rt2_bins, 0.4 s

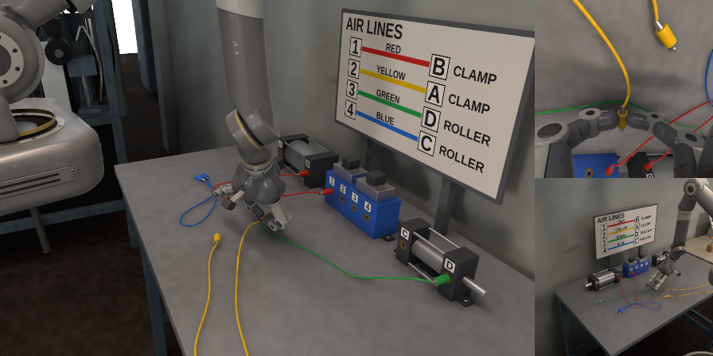R 518 20 47, 28 27 -92, -16 96 23, 7, tips 0 -18 158, 30 129 153, 0 13 160, -30 124 157. Base. Camera 0 -684 560, 54 72 -43, 80 -60 0

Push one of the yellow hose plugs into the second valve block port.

0 174 120 135 169 133 97 255 128 128 128 128 128 128 128 128 128 128 128 128 128 128 128
